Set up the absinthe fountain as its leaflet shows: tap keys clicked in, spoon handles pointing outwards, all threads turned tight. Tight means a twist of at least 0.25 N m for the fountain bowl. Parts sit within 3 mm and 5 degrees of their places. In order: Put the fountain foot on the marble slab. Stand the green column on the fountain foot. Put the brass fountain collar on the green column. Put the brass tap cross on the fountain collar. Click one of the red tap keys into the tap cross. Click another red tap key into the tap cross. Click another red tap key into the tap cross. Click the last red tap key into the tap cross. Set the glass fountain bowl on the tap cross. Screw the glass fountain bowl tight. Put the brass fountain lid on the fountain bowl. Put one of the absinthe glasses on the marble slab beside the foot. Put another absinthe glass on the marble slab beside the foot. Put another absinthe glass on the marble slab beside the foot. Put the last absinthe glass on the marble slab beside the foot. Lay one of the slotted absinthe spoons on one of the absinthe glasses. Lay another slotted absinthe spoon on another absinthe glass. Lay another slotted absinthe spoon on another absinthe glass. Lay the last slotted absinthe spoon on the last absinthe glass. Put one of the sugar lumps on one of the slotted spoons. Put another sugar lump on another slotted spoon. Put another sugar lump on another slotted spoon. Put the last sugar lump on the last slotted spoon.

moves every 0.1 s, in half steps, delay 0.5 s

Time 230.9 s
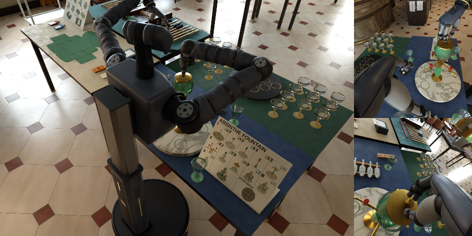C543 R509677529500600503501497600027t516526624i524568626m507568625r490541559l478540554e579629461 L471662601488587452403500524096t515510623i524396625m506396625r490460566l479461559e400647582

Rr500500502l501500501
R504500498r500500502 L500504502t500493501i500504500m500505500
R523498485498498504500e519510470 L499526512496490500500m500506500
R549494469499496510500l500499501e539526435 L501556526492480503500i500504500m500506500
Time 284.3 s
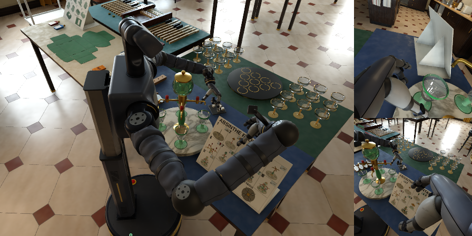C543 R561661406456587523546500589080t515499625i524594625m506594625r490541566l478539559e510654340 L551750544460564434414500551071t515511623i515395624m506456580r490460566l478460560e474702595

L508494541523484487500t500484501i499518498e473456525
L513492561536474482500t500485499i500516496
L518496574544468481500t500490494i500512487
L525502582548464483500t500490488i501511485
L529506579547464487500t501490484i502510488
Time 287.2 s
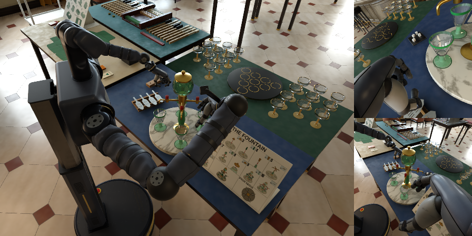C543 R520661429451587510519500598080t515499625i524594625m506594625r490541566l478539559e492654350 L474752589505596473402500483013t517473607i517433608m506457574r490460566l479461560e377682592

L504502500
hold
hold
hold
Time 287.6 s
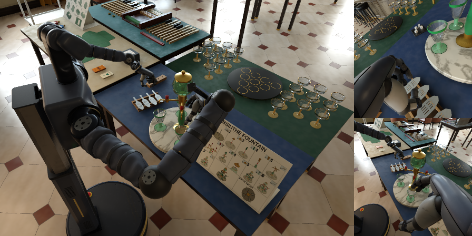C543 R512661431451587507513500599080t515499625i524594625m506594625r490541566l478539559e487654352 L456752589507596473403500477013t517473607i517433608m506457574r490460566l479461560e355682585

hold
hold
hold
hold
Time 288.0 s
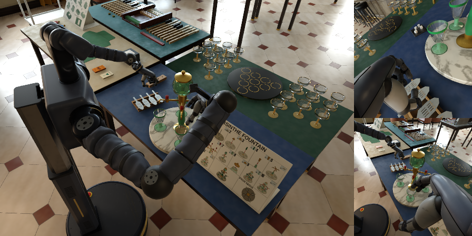C543 R513661431451587507514500599080t515499625i524594625m506594625r490541566l478539559e487654352 L458752588506596473403500478013t517473607i517433608m506457574r490460566l479461560e356682585

L495518513506492501500 B500500500
L491538529515482504500
L489558543521474508500
L488570554525468509500
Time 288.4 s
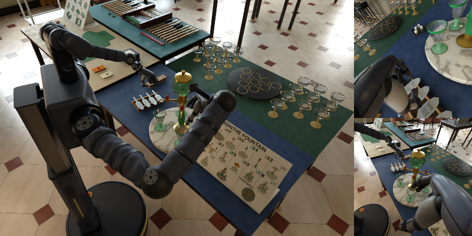C543 R513662432450587507514500599080t515499625i524594625m506594625r490541566l478539559e487654352 L458753589506596473403500477013t517473607i517433608m506457574r490460566l479461560e356682585

L488576554527468509500
L489574547523470510500
L493566533517480506500
L496554515509490505500
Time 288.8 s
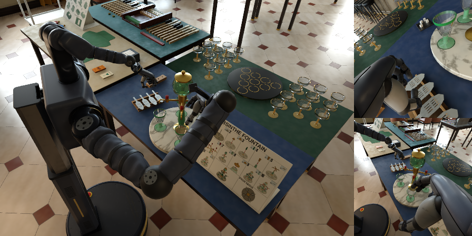C543 R513661431451587507514500599080t515499625i524594625m506594625r490541566l478539559e487654352 L456758593506598480405499469013t517473607i517433608m506457574r490460566l479461560e356683585

L498532504
hold
hold
hold
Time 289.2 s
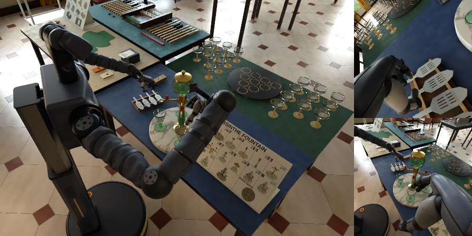C543 R513661432451587507514500599080t515499625i524594625m506594625r490541566l478539559e487654352 L454774604501600498414500449013t517473607i517433608m506457574r490460566l479461560e359692583

L500500500
L500504500
L502524500
L502542498
L500540498
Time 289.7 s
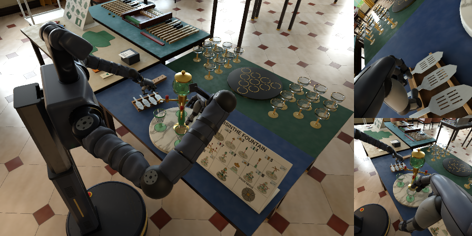C543 R513662431450587507514500599080t515499625i524594625m506594625r490541566l478539559e487654352 L453780605500600500415500447013t517473607i517433608m506457574r490460566l479461560e361698581

L500528500t500496500i500504500
L500516500t501495500i501505500
hold
L500502500t500498500i500505500
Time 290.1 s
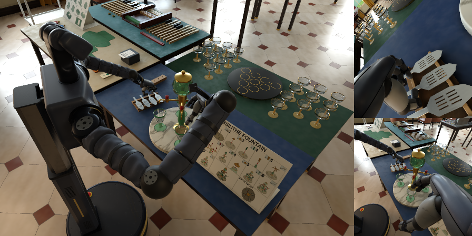C543 R513662431450587507514500599080t515499625i524594625m506594625r490541566l478539559e487654352 L454783605500600500415500447013t517473607i517433608m506457574r490460566l479461560e361699580

Lt500499500i500505500
Lt500499500i501505500
Lt500497500i501505500
Lt500497500i501505500
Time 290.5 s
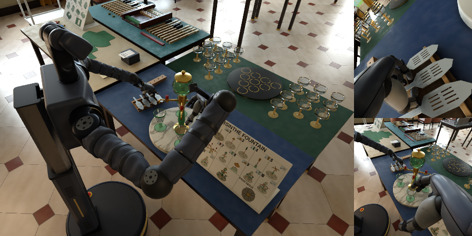C543 R513662432450587507514500599080t515499625i524594625m506594625r490541566l478539559e487654352 L453789605500600500415500447006t518468607i518437608m506457574r490460566l479461560e363703579

Lt500499500i500501500
Lt500499498i500502498m500500499r500500499l500500499
Lt500497497i500503497m500500497r500500497l500500497
hold
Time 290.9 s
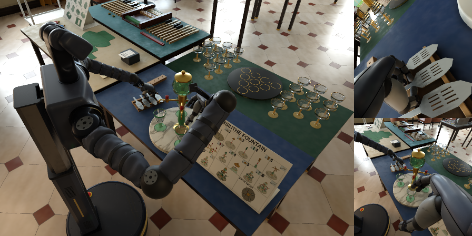C543 R513662432450587507514500599080t515499625i524594625m506594625r490541566l478539559e487654352 L454789605500600500415500447003t518467607i519442608m506457574r490460566l479461560e363703578

L500498500t500497499i500503499m500500497r500500497l500500497
L500490500t500499500i500502500m500500497r500500497l500500498
L500482500m500500497l500500498
L500468500r500499498l500499498
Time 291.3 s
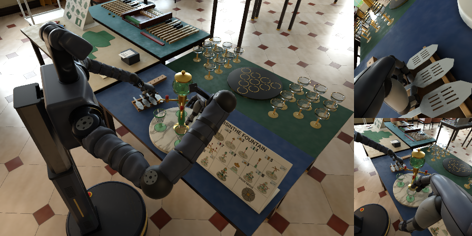C543 R513662431450587507514500599080t515499625i524594625m506594625r490541566l478539559e487654352 L454789605500600500415500447001t517466606i519444607m506457573r490460565l479461559e363703578

L500460500
L500470500
hold
hold
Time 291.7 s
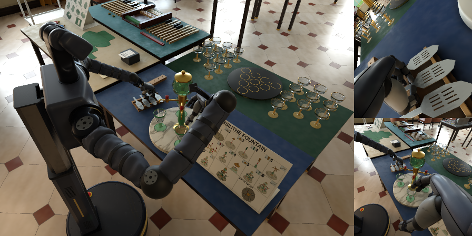C543 R513662431450587507514500599080t515499625i524594625m506594625r490541566l478539559e487654352 L454787605500600500415500447000t517465606i519445607m506457569r490460562l479461556e363703579

hold
L519482490500506498500
L542460477500512496500
L565440465498516496500
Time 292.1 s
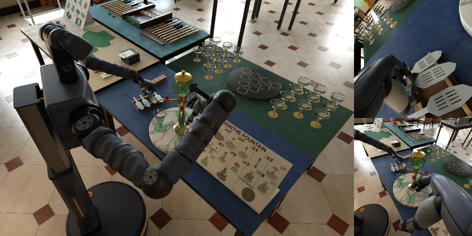C543 R513662431450587507514500599080t515499625i524594625m506594625r490541566l478539559e487654352 L454781605500600500415500447000t517465606i519445608m506457568r490459560l478460554e361699580

L580430455496522496500
L587424452495524494500
L587422452497524494500
L587424452497524494500
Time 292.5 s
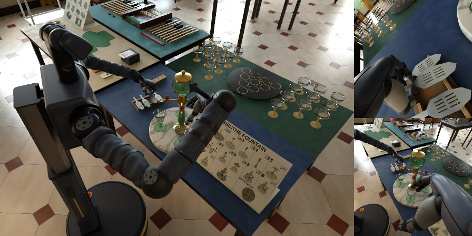C543 R513661432450587507514500599080t515499625i524594625m506594625r490541566l478539559e487654352 L457778604501600500414501449000t517465606i519445608m506457568r490459560l478460554e361699581

L589430452495526494500
L595442450493528495500
L601456447493528495500
L601476447495528494500
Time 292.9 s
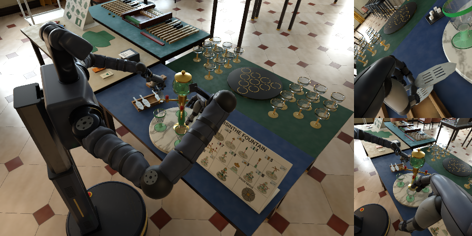C543 R513662431450587507514500599080t515499625i524594625m506594625r490541566l478539559e487654352 L474764594504600497407503464000t517465606i519445608m506457568r490459560l478460554e369698582

L593496452496524496500
L561518467498516496500
L525530485500508498500t501498499i501503498m500499499r500499499
L504524498t501497499m500499498l500500499
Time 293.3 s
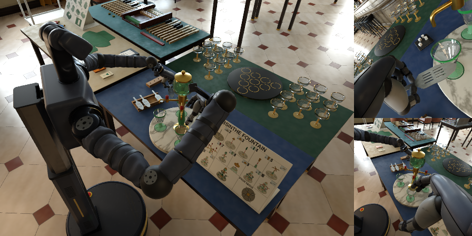C543 R513661432451587507514500599080t515499625i524594625m506594625r490541566l478539559e487654352 L494750583507599492402505483000t517465606i519445608m506457568r490459560l478460554e384700581

Lt501499500i500502499
Lm500501500
Lm500500501l501500501
L500500500m500500501r500500501
